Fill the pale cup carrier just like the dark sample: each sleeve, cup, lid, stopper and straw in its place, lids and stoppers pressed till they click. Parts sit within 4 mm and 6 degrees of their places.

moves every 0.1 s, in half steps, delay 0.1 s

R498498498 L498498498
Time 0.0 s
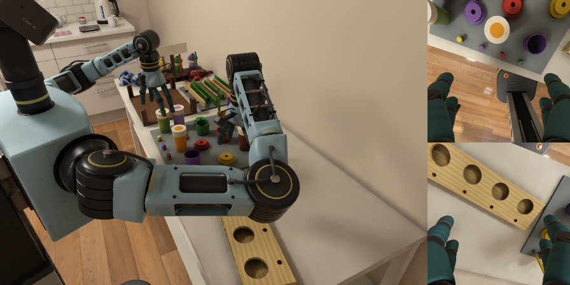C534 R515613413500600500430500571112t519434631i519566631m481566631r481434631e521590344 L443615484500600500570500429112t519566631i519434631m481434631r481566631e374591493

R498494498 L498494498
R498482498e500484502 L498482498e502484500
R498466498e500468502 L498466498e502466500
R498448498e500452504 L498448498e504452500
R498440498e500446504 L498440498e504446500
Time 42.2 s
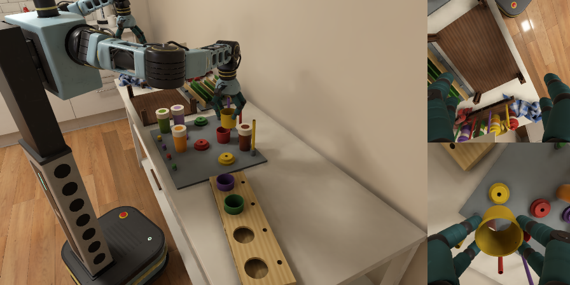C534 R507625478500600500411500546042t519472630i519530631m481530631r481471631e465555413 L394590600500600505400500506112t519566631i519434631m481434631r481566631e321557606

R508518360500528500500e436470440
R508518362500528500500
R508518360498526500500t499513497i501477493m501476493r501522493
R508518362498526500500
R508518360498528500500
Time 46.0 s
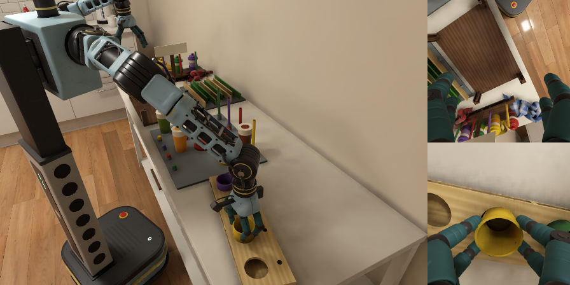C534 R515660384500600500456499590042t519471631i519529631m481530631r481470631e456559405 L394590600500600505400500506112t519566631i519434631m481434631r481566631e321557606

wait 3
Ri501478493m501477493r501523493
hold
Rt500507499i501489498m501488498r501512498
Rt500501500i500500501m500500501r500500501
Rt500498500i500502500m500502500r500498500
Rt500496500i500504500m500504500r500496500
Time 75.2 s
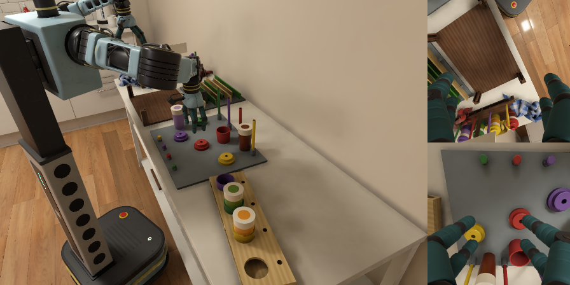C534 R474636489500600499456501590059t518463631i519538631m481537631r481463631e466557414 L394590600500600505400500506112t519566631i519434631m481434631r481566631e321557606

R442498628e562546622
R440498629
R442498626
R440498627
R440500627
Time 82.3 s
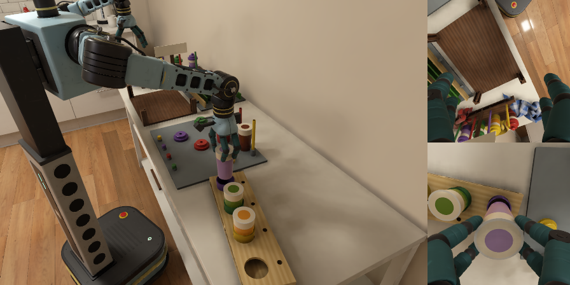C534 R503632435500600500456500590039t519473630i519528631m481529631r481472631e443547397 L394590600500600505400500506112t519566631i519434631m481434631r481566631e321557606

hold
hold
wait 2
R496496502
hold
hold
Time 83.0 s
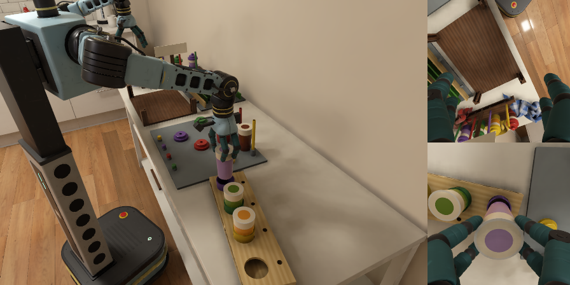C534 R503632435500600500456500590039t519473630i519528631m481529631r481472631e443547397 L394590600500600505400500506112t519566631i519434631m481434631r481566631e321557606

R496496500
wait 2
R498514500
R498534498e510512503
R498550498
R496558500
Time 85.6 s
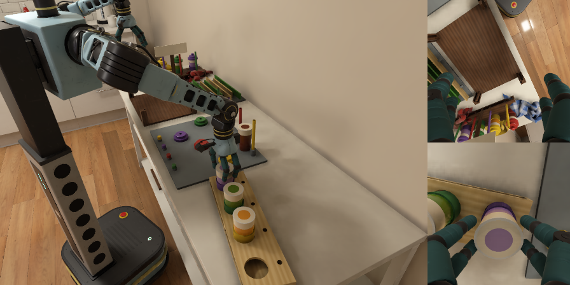C534 R502650435500600500456500590054t519465631i519535631m481536631r481465631e450551401 L394590600500600505400500506112t519566631i519434631m481434631r481566631e321557606

R498450502r500498500
R497436508
R499440526t500505500i500495500m500495500r500505500
R499454550
R500474578m500495500e528514515
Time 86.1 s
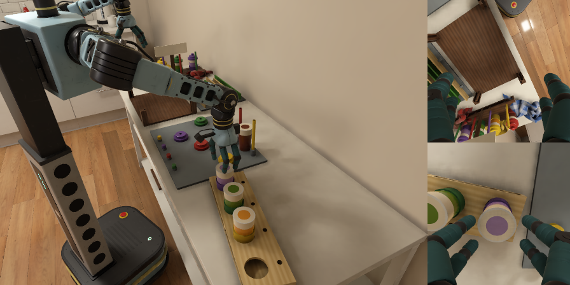C534 R502640437500600500456500590054t519465631i519536631m481536631r481465631e447549399 L394590600500600505400500506112t519566631i519434631m481434631r481566631e321557606

R502492602i500496500m500496500r500504500e549524529
R501512612t500507499i500489499m500489499r500511499e562530540
R501534612t500503500i500496500m500496500r500504500
R501554606t499500500i500501500m500501500r500499500
R500572600
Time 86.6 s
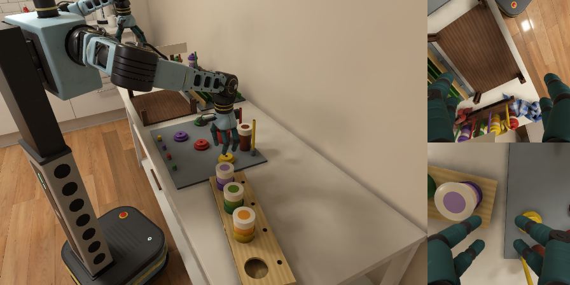C534 R503640456500600500456500590039t519472631i519527631m481527631r481474631e456553405 L394590601500600505400500506112t519566631i519434631m481434631r481566631e321557606

R501578592t500498500
R498578581
R498566562
R498554544
R498536524
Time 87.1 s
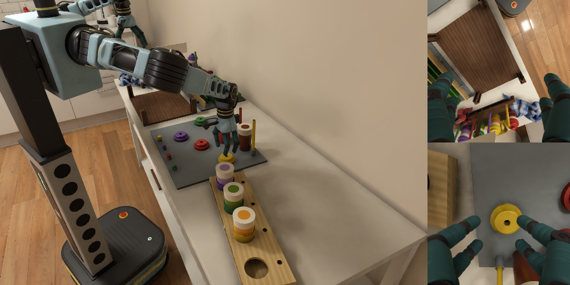C534 R504656475499600500456500590046t519469631i519531631m481531631r481470631e470561419 L394590601500600505400500506112t519566631i519434631m481434631r481566631e321557606

hold
R498506502
hold
hold
hold
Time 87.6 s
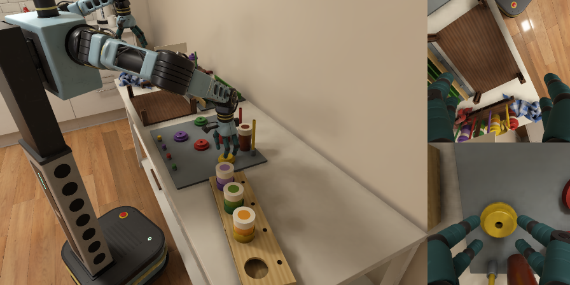C534 R504661478500600500456500590046t519469631i519531631m481531631r481470631e472564423 L394590600500600505400500506112t519566631i519434631m481434631r481566631e321557606

R498514500
R498530500t500505500i500495500m500495500r500505500
R498538500
R498534500t500505500
R498522498t500505500i500495500m500495500r500505500
R498510498t500505500i500495500m500495500r500505500
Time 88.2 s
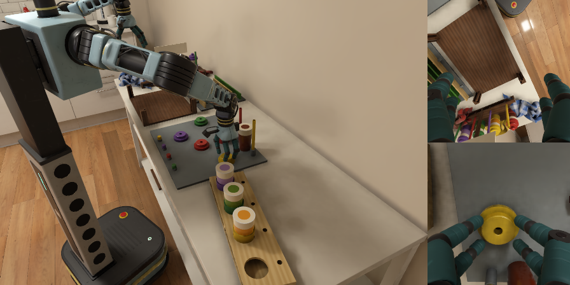C534 R504667478500600500456500590037t519474631i519527631m481527631r481474631e473566426 L394590601500600505400500506112t519566631i519434631m481434631r481566631e321557606

Rt500505500m500495500r500505500
Rt500502499i500495499m500495499r500504499
Rt500508497i500486496m500486496r500514496
R498498500t500514495i500477492m500477492r500522492
R498486498t500516495i500476491m500476491r500524491
R498470498
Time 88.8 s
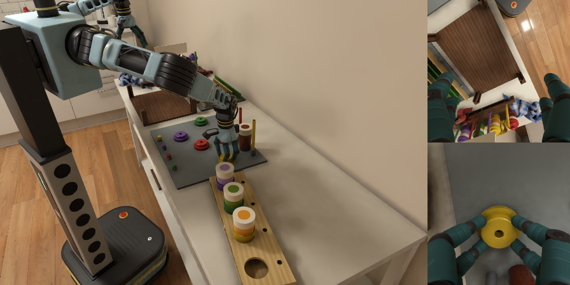C534 R504667478500600500456500590030t519478630i519523631m481523631r481477631e473566425 L394590601500600505400500506112t519566631i519434631m481434631r481566631e321557606

R498458500
R498456500t499514495
R498468500
hold
R498494500
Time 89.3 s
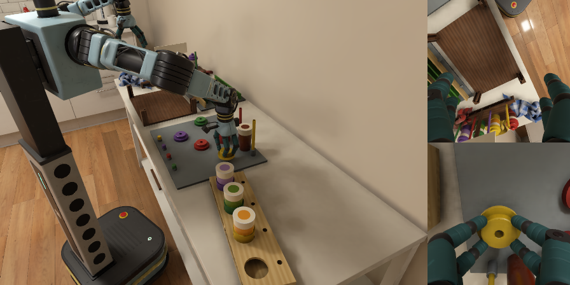C534 R504660478500600500456500590029t519478630i519523631m481523631r481477631e471564422 L394590600500600505400500506112t519566631i519434631m481434631r481566631e321557606

hold
hold
R499480486
R501458468
R505430445
R505412427
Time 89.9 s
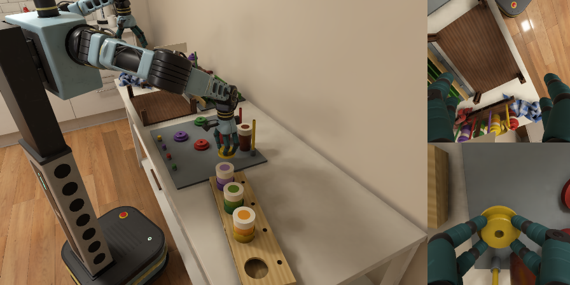C534 R504656476500600500456500590029t519478630i519523631m481523631r481477631e470562420 L394590601500600505400500506112t519566631i519434631m481434631r481566631e321557606

R509408407
R509414391e433466428
R512430378
R513448368
R512466362
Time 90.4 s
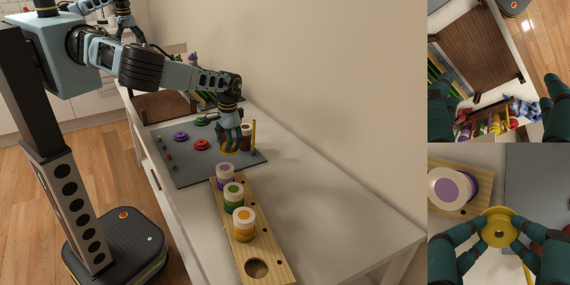C534 R507638452500600500456500590029t519478630i519523631m481523631r481477631e455553404 L394590600500600505400500506112t519566631i519434631m481434631r481566631e321557606

R514478358
R514486358
R514488356
R514488358
R514488358
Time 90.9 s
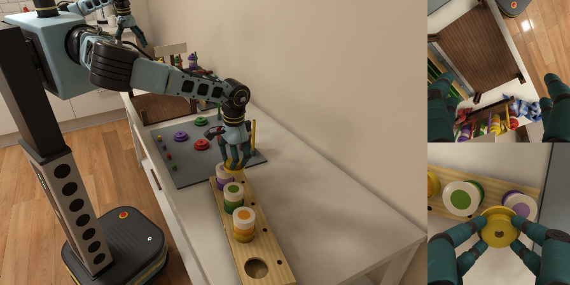C534 R511635422500600501456499590029t519478630i519523631m481523631r481477631e444549398 L394590600500600505400500506112t519566631i519434631m481434631r481566631e321557606

R514488358e481506490
R512490358e483514492
R513490364498500498500e496514496
R510494378
R509502405
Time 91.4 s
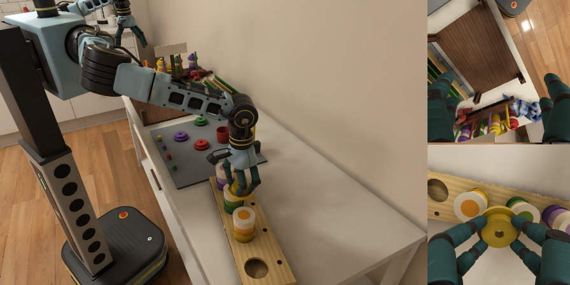C534 R514633393500600501456499590029t519478630i519523631m481523631r481477631e442551396 L394590600500600505400500506112t519566631i519434631m481434631r481566631e321557606

R505510433
R502510462
hold
hold
hold
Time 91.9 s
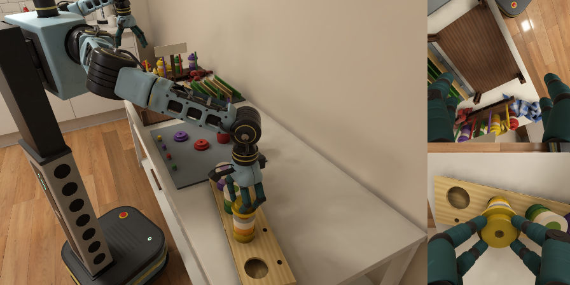C534 R515635384500600500456500590029t519478630i519523631m481523631r481477631e444553397 L394590600500600505400500506112t519566631i519434631m481434631r481566631e321557606

R498498500
hold
R498506502
R498520502
R498530502
R498534502
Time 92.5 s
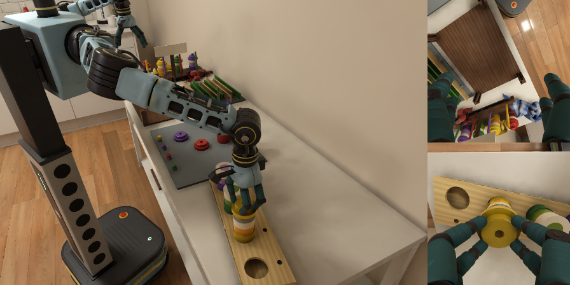C534 R515638384500600500456500590029t519478630i519523631m481523631r481477631e445554398 L394590600500600505400500506112t519566631i519434631m481434631r481566631e321557606

R498532502
R498528500
R496526500
R496524500
R498518500
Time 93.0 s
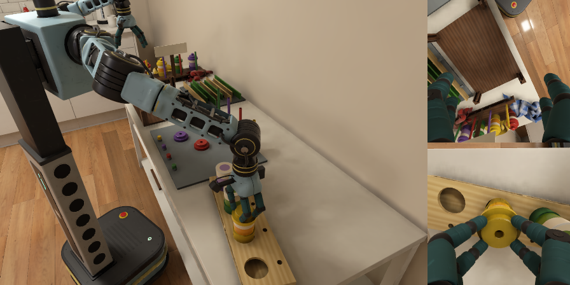C534 R515643384500600500456500590029t519478630i519523631m481523631r481477631e447556399 L394590601500600505400500506112t519566631i519434631m481434631r481566631e321557606

R498518500
R500510500
R500498498
R500488498
R498480498
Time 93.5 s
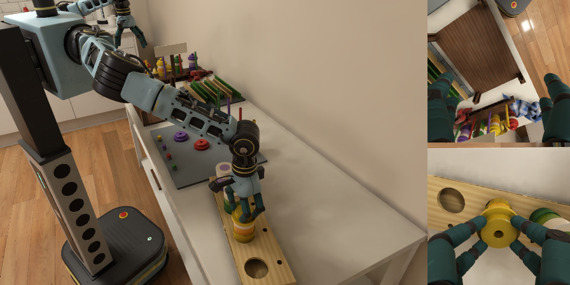C534 R515643384500600500456500590029t519477630i519523630m481523630r481477631e447556399 L394590600500600505400500506112t519566631i519434631m481434631r481566631e321557606

R498476500
hold
hold
R496494500
hold
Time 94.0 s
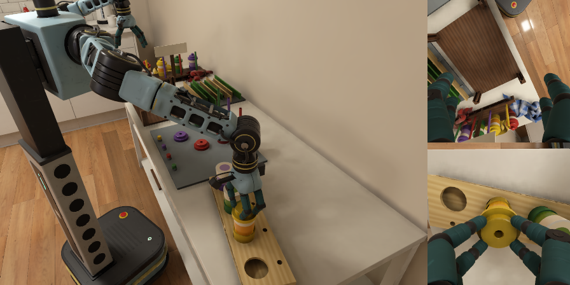C534 R515641384500600500456500590029t519477630i519523630m481523631r481477631e446555398 L394590600500600505400500506112t519566631i519434631m481434631r481566631e321557606

hold
R496506500
R496514500t500511497i500483494m500483494r500518494
R496514500t500504499i500494498m500494498r500506498
Rt500499500i500501500m500501500r500499500
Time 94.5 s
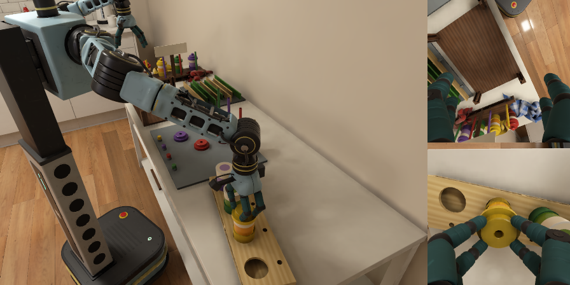C534 R515643384500600500456500590030t519477630i519523630m481523631r481477631e447555398 L394590600500600505400500506112t519566631i519434631m481434631r481566631e321557606

Rt500497500i500503500m500503500r500497500
Rt500496500i500504500m500504500r500496500
Ri500503500m500503500
hold
Rt500498500i500501500m500502500r500498500
R498496500t500496500i500504500m500504500r500496500
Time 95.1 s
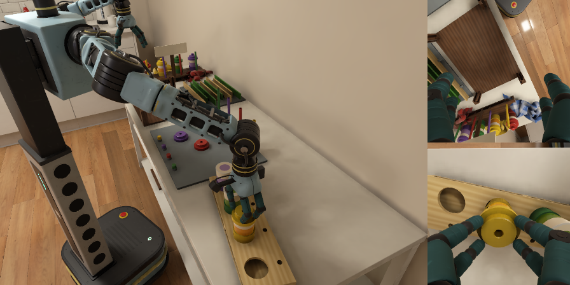C534 R515643384500600500456500590039t519473630i519528631m481528631r481472631e447555398 L394590600500600505400500506112t519566631i519434631m481434631r481566631e321557606

R496478504
R495458511t500497500
R489452529t500498501
R483460552t500500501i500500501
R476476585
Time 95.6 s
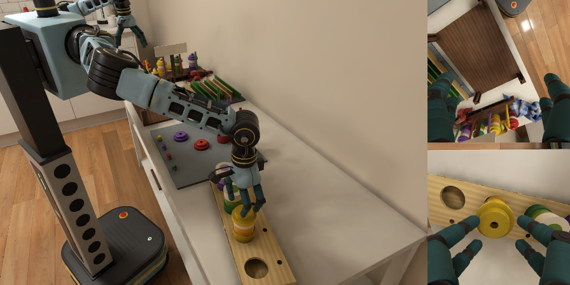C534 R514637387500600500456500590047t519468631i519531630m481531631r481469631e444553397 L394590600500600505400500506112t519566631i519434631m481434631r481566631e321557606

R471490611
R467500630
R466506638
R464508640e506496503
R464510640e515502507
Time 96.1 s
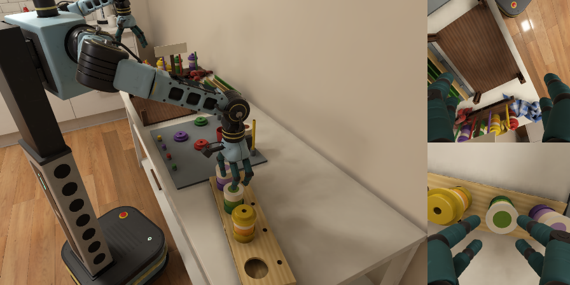C534 R508636414501600499456501590046t519469631i519531631m481531631r481469631e441548396 L394590600500600505400500506112t519566631i519434631m481434631r481566631e321557606

R464510640e523508510
R464510638
R464508638
R462510639
R462514639
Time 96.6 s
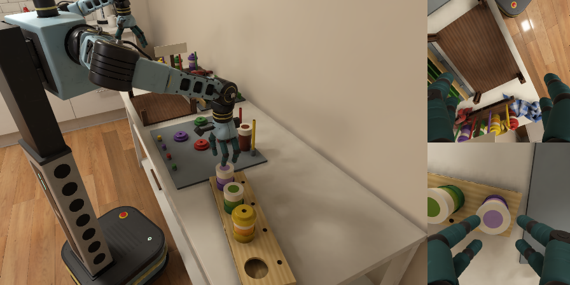C534 R501639444501600499456501590046t519469631i519531631m481531631r481469631e448550400 L394590600500600505400500506112t519566631i519434631m481434631r481566631e321557606

R464518638
R463520636
R463522636
R463522636
R465524636
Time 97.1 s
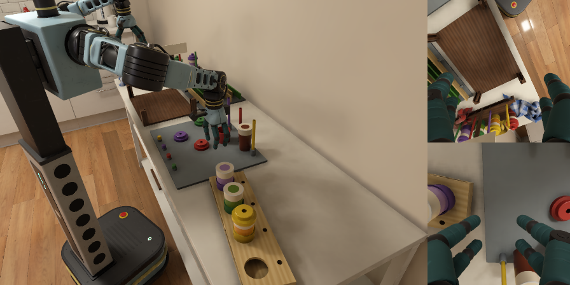C534 R494643473500600499456501590046t519469631i519531631m481531631r481469631e463556411 L394590600500600505400500506112t519566631i519434631m481434631r481566631e321557606

R465524636
R465524636
R463524636
R463522636e550538614
R463522636
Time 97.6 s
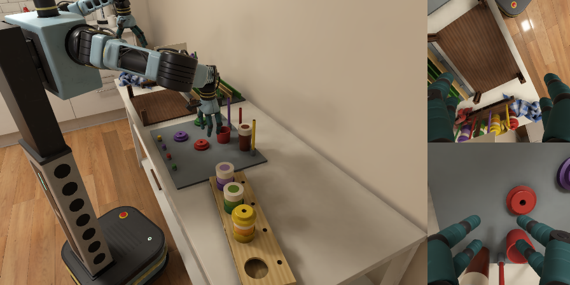C534 R487649502500600499456501590046t519469631i519531631m481531631r481469631e476566432 L394590601500600505400500506112t519566631i519434631m481434631r481566631e321557606

R465522636
R465522636
R465524634
R465524634
R465524634
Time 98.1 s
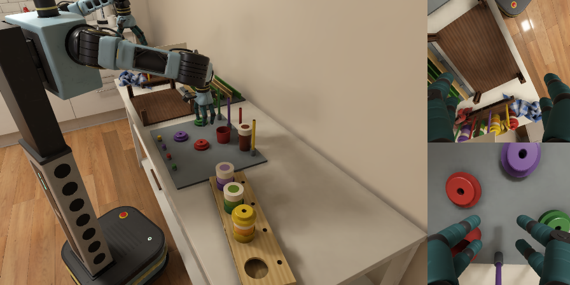C534 R480654531500600499456501590046t519469631i519531631m481531631r481469631e480574459 L394590601500600505400500506112t519566631i519434631m481434631r481566631e321557606

R466524626
R469524614
R477526587e469520592
R486524560
R493518531
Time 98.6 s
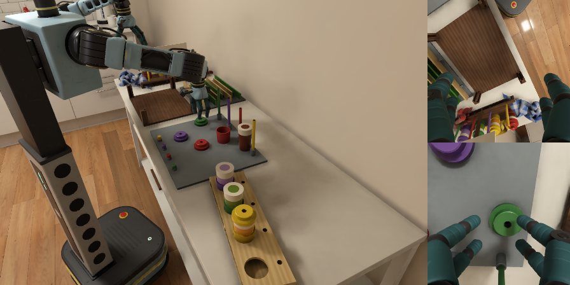C534 R475660553500600499456501590046t519469631i519531631m481531631r481469631e474579481 L394590601500600505400500506112t519566631i519434631m481434631r481566631e321557606

hold
hold
hold
hold
hold
hold
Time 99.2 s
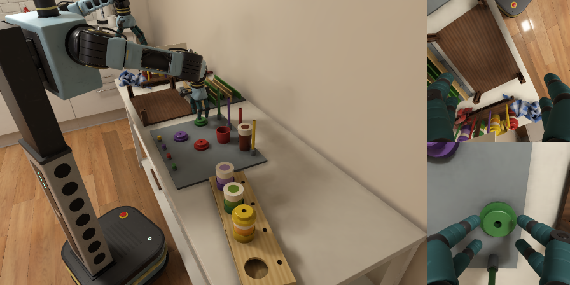C534 R474661555500600500456500590046t519469631i519531631m481531631r481469631e474580483 L394590601500600505400500506112t519566631i519434631m481434631r481566631e321557606

R500500496
R502500496
hold
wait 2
R498514496
R497530494t500505500i500495500m500496501r500505501
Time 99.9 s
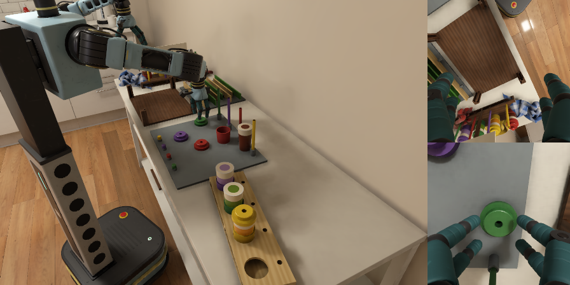C534 R475661555500600500456500590046t519469631i519531631m481531631r481469631e473580482 L394590601500600505400500506112t519566631i519434631m481434631r481566631e321557606

R497538494
R498534498t500505500i500494500m500495500r500505500
R498522498t500505500i500494500m500495500r500506500
Rt500505500i500494500m500494500r500506500
Rt500505500i500494500r500506500
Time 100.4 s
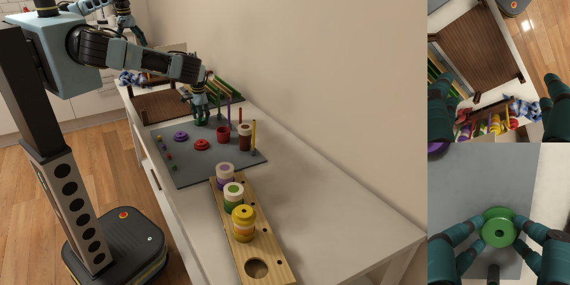C534 R474668554500600500456500590033t519476631i519525632m481526631r481475631e472583484 L394590601500600505400500506112t519566631i519434631m481434631r481566631e321557606

Rt500504499i500494498m500495499r500506498
Rt499509497i500484495m500485495r500515495
R500498498t499515494i500476490m500476491r500524491
R500486498t500516494i500475490m500475490r500525490
R500470498
R500458498t500514495
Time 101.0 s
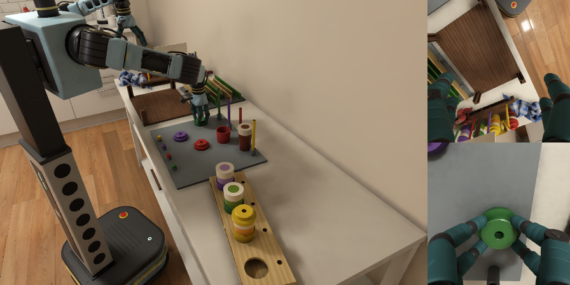C534 R474667554500600500456500590027t519479630i519522631m481524631r481477631e472582483 L394590601500600505400500506112t519566631i519434631m481434631r481566631e321557606

R498458498
R498470498
hold
hold
hold
